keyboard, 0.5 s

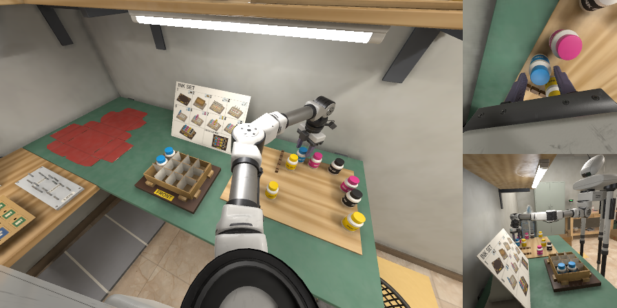R 339 544 556, -1 100 0, 37 0 -93, 54. Base. Head 14 46. Camera 626, 0 72 70, 100 0 0

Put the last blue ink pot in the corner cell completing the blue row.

> x24
